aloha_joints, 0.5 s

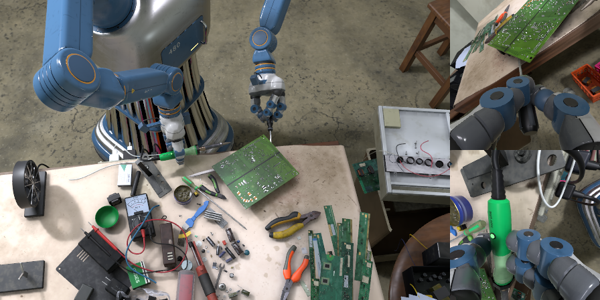R joints 46 66 28 134 -139 66 -45, 352 -243 38, 29 -25 -93, -78 51 -38, 14, tips 0 -46 120, 14 -9 106, -16 -10 106. L joints 51 92 35 106 -44 -25 -6, 488 10 30, 62 -67 -41, -78 -43 -46, 0, tips 0 15 117, 16 1 115, -15 -16 119. Torso joints 229. Camera 826 -655 1196, -27 37 -89, 78 62 2
[0.883, 1.612, 0.612, 1.848, -0.770, -0.429, -0.112, 0.00, 0.000, 0.015, 0.117, 0.016, 0.001, 0.115, -0.015, -0.016, 0.119, 0.796, 1.145, 0.486, 2.340, -2.421, 1.160, -0.791, 0.12, 0.000, -0.046, 0.120, 0.014, -0.009, 0.106, -0.016, -0.010, 0.106, 0.229]

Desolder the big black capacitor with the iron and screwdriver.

[0.821, 1.628, 0.622, 1.800, -0.726, -0.440, -0.110, 0.00, -0.001, 0.007, 0.112, 0.015, 0.002, 0.115, -0.009, -0.002, 0.110, 0.824, 1.169, 0.490, 2.333, -2.463, 1.163, -0.782, 0.00, 0.000, -0.030, 0.118, 0.015, -0.018, 0.094, -0.015, -0.016, 0.099, 0.227]
